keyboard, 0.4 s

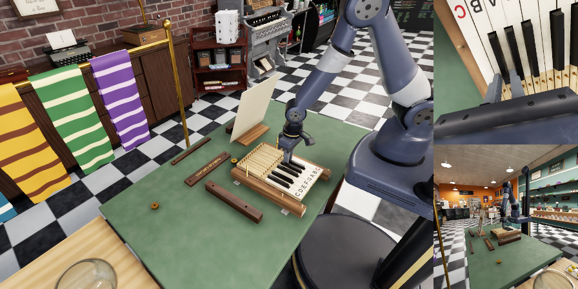R 250 640 705, 1 100 0, -68 0 -74, 18. Base. Camera 712, -4 61 79, 100 6 0

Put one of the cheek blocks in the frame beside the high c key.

> a17 r51 s9 z24
